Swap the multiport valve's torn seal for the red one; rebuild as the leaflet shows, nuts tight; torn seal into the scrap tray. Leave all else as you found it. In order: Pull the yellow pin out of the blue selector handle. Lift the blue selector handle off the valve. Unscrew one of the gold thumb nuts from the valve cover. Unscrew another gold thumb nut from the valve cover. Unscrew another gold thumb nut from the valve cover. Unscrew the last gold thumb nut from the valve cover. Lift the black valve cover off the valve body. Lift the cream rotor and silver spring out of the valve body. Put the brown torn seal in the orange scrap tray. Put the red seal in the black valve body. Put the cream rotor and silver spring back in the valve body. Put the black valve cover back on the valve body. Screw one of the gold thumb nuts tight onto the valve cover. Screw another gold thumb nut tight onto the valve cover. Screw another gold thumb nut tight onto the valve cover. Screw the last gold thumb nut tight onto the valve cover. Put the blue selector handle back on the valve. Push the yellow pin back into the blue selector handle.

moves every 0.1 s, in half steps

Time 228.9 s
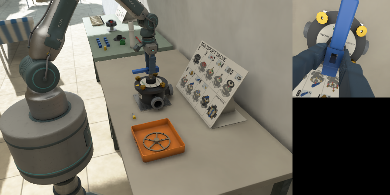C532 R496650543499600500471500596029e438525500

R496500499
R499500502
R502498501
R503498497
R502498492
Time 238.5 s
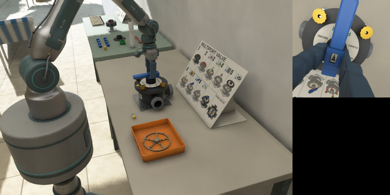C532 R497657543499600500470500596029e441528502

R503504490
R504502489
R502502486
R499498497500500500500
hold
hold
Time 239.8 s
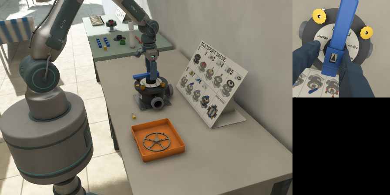C532 R497657543499600500471500596044e441528502

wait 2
R498486499
R497472503
R496454501501496498500
R492446491502490501477
R483456467506470502500
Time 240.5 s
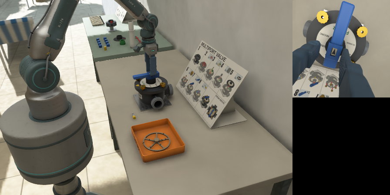C532 R496651543500600500469500595044e437524499

R471476442507448504500
R461492418510430506500
R454504409510418510500
R456524408509418511500
R458546417506424511500
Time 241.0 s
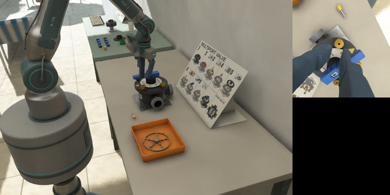C532 R487647525492599507422489562021e433518487

R463566425505430509500
R464576431503438510500
R467582436500444511500
R470584438499446509500
R473580443499450506500
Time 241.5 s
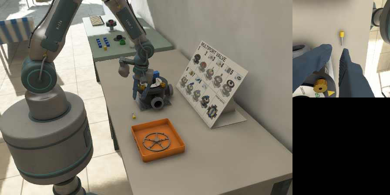C532 R478670505479598501402479503021e446525486

R473574447499454506500
R480558459498464506500
R485538471498476504500
R491518485500488502500
R495504495500496500500
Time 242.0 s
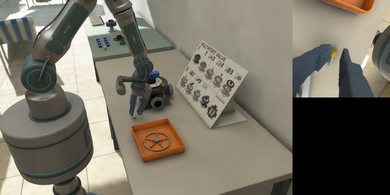C532 R473683495475596494407474475021e456533487

hold
hold
hold
hold
R500498500
hold
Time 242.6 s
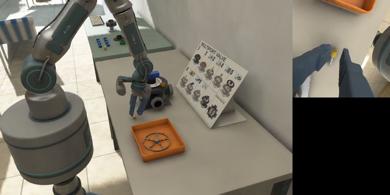C532 R473683495475597494407474475021e456533487

hold
R498498500
hold
R498500500498500498500
R496514499495500493500
R496528501493500491500
R496534501495500493500
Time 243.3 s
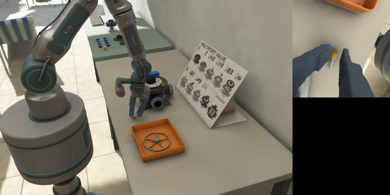C532 R473687495478597491406477476021e457535490

R498532500
R498524498
R500512498500500500495
R500504498497500508500
R498502498496502514500
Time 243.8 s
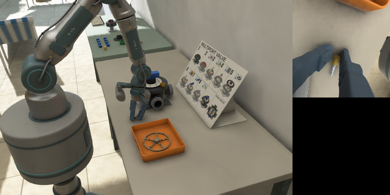C532 R473692496478597489406476476016e460539492

hold
R498502498499500504492
R498502498497500506500
R498502500497500510500
hold
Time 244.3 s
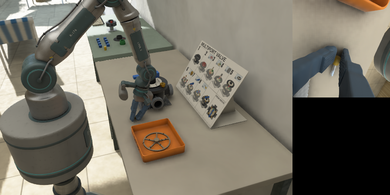C532 R473692496469594487408467478012e463542492

R498502500500500502496
hold
hold
R500488500
R500472500
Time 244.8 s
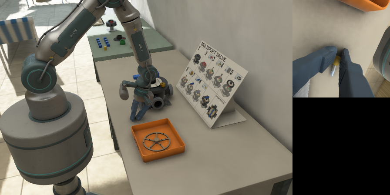C532 R473691496468594487409466478011e463542492

R500452500
R502440500
R509430507
R519424514502500498500
R530416523502498498500
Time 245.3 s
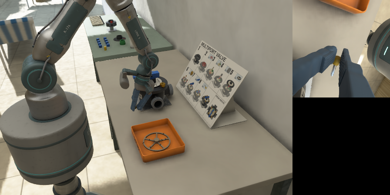C532 R475678497469594487409466477011e453532489

R535412528504498498500
R546418536506498499500
R557432541506498497500
R570456551508498497500
R577478557509498495500
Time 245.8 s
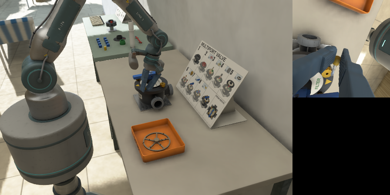C532 R488657507471595491408470474011e447527488

R567492552509498495500
R550496544507498495500
R525496534505498497500
R506496527
R497498516
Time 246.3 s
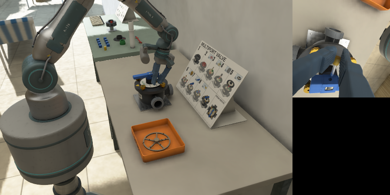C532 R501656520474596496408474471011e452532493

hold
R498498498502500500500
hold
hold
hold
hold
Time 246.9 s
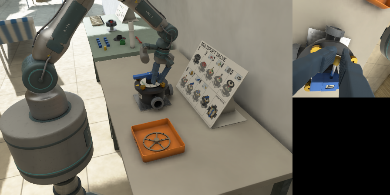C532 R501656521474596496408474471011e452532493

R498498502
R495498505
R495498507
R495498505
R497498504
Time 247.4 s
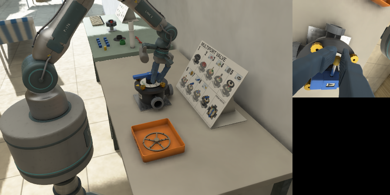C532 R500656522474596496408474471011e452532494

R497496504500502500500
R497496506
R495498507
R494498509
R494498509
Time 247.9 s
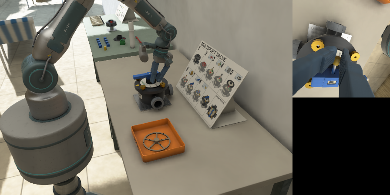C532 R500656525474596496408474471011e451532495

R494498509
R494498509
R494496509
R495496507
R495498507
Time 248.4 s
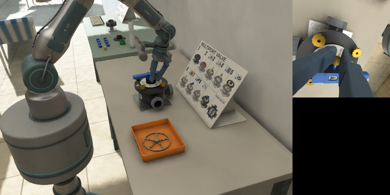C532 R499656527474596496408474471011e451532496

R495498507
R495498507
R494496509
R494496509
R495498507
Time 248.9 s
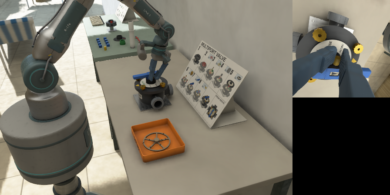C532 R498656530474596496408474471011e451533497

R497498506
R498498502
hold
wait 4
R497496495
hold
